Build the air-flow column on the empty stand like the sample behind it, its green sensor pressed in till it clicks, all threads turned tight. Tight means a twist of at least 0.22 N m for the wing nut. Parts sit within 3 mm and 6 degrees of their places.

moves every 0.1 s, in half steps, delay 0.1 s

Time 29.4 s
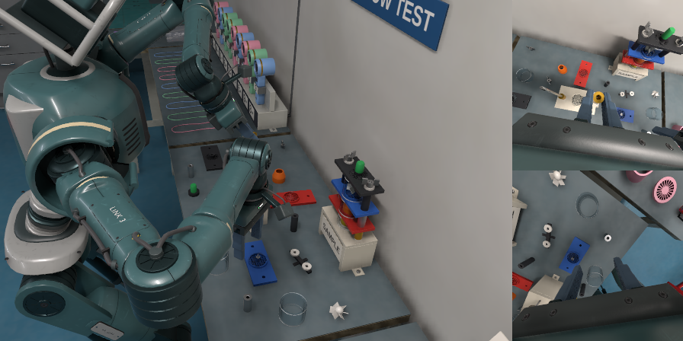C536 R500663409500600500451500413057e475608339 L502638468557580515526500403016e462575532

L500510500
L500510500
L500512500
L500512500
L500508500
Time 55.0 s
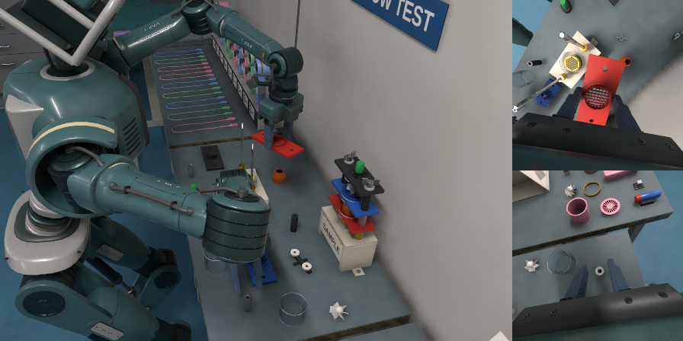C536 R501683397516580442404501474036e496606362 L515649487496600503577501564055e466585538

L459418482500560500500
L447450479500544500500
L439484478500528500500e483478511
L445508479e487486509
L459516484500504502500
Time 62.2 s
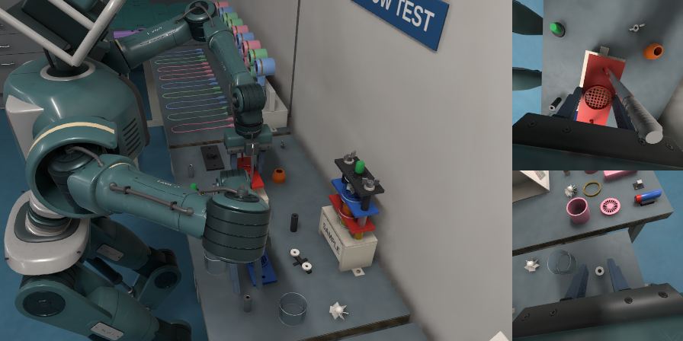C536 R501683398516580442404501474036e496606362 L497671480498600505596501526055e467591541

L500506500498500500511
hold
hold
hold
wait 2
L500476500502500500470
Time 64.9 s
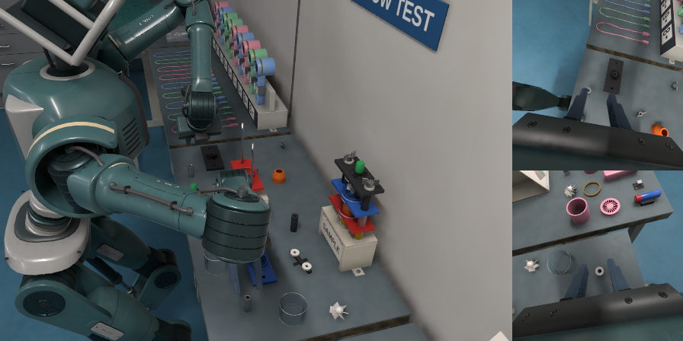C536 R501683397516580442404501474036e496606362 L460669513483580558596501527036e461577541

L471572522
L481550515
L489530509
L494514504
hold
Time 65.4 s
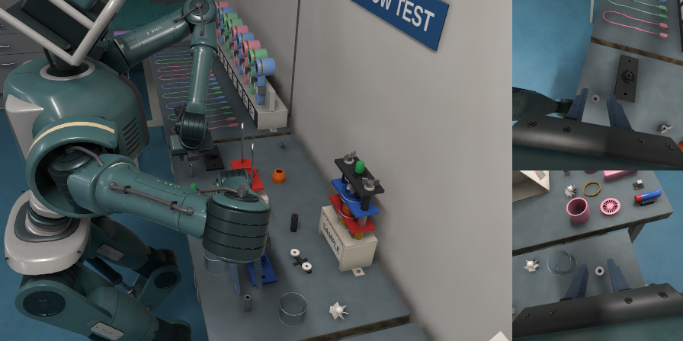C536 R501683397516580442404501474036e496606362 L454684517483580557596501527036e465588541

hold
hold
L502512500
L502526500
L500540500
L500546500
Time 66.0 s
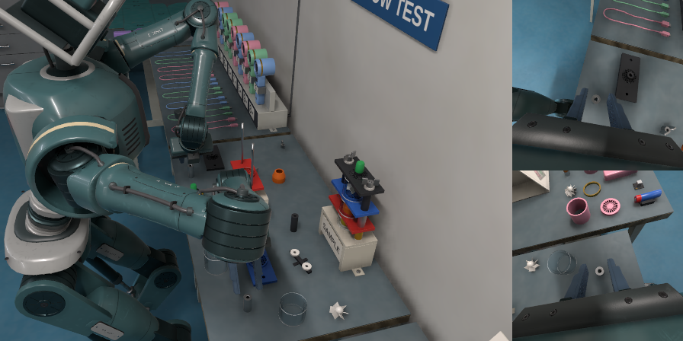C536 R501683397516580442404501474036e496606362 L454686518483580557596501527036e466590541

L500538500e510544503
L500524500e505536510
L500512500e501520510
hold
hold
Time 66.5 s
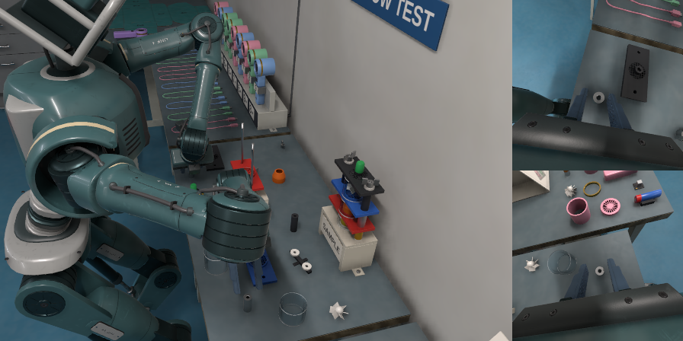C536 R501683398516580442404501474036e496606362 L454695518483580557596501527036e469599542

hold
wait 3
L500500500500500500464
hold
hold
hold
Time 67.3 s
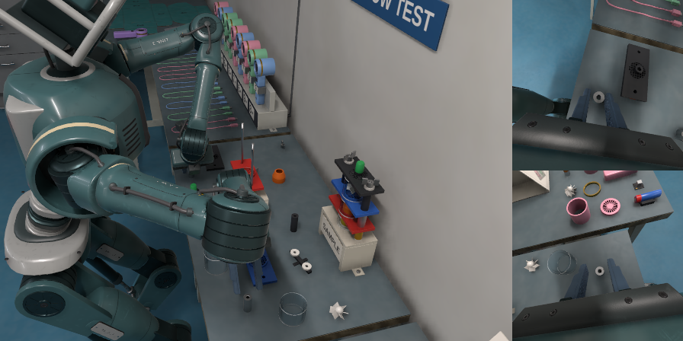C536 R501683397516580442404501474036e496606362 L454695518483580557596501527022e469599542

hold
hold
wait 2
L500482500
L502462498500502500500
L519440489500512500500
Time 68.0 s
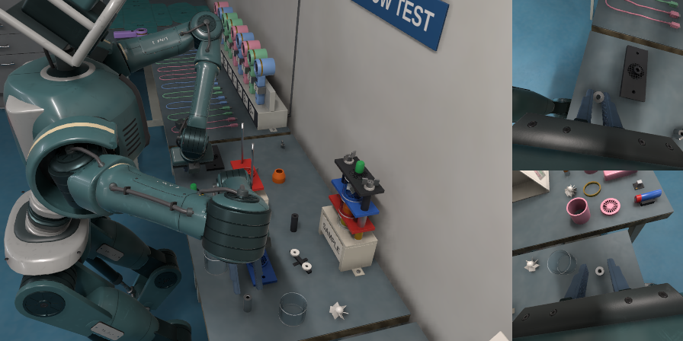C536 R501683397516580442404501474036e496606362 L455692517484580557596501526017e468598542

L537426478500524500500
L546418471502530500500
L550418471502532500500
L554418471500532500500
L554416469500534500500
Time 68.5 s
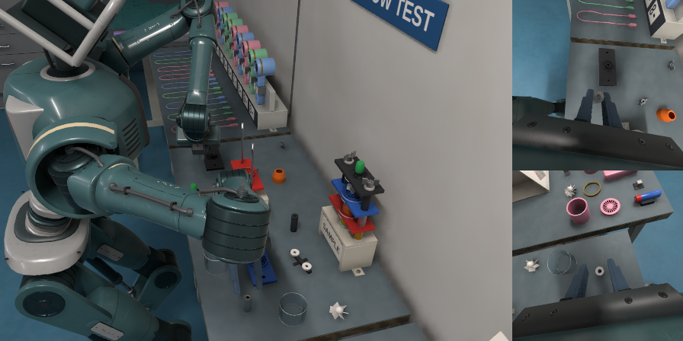C536 R501683397516580442404501474036e496606362 L466672511498580560600500503017e464584540

L552416469500534500500
L552418469500532500500e477454489
L552418469500532500500e477458489
L552418467500534500500e477464491
L552418467500534500500
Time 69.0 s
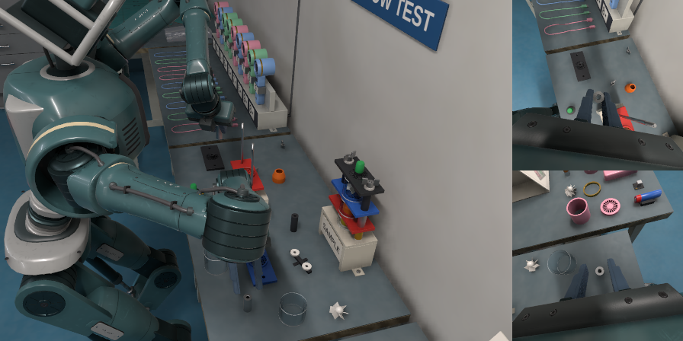C536 R501683397516580442404501474036e496606362 L480649502516580557596501472017e458572538

L552416467500532500500
L552418467502532500500
L550428469500532500500
L535472478500522498500
L515516489500510498500
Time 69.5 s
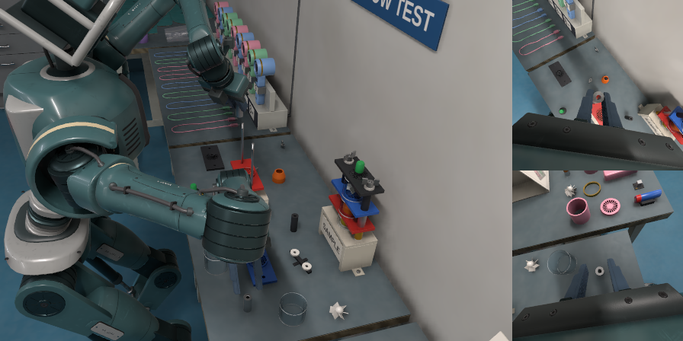C536 R501683397516580442404501474036e496606362 L494629493533581549583500444017e454566536

L506524498
L502510500500502500500
hold
hold
R500512500
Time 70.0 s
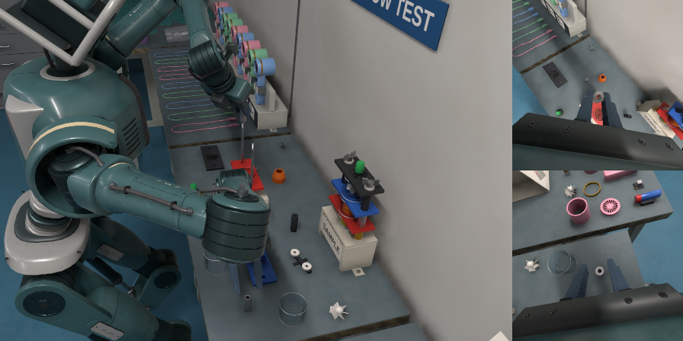C536 R501683397516580442404501474036e496606362 L495632493534580549582500442017e455567536

R500526500
R500540500
R500546500
R500538502
R500524500
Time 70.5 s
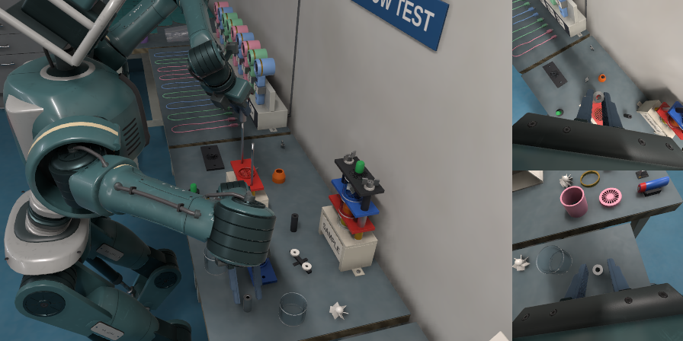C536 R501692397516580442404500474036e498610364 L495632493534580549582500442017e455567536

R500512500
hold
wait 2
R500498500500500500464 L500502498
L500506498
L500510500
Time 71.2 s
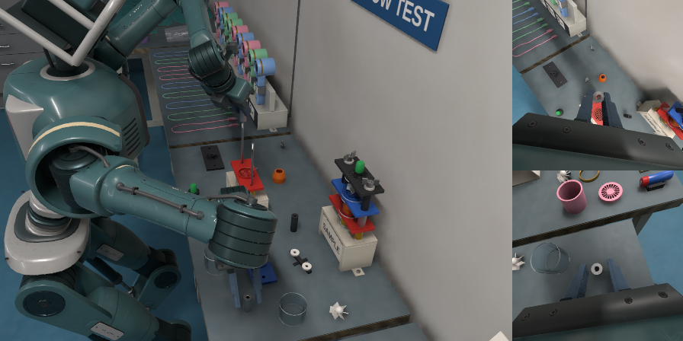C536 R501694398516580442404501474035e498612365 L495632493534580549582500442017e455567536

L500510500
L500510500
L498512500
L498512500
L500512500
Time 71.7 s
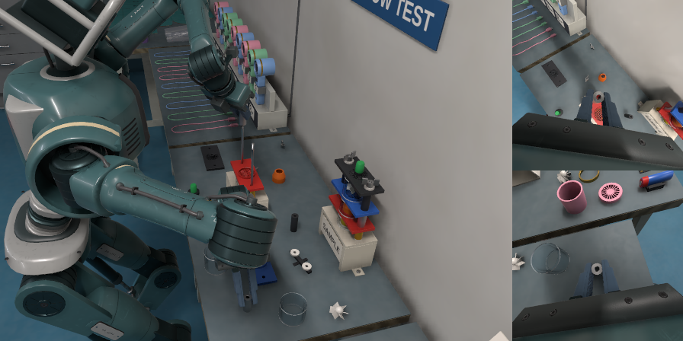C536 R501694398516580442404501474016e498612365 L495635493534580549582500442017e456568535

L500510500
L500510500
L500510500
L500510500
L500508500
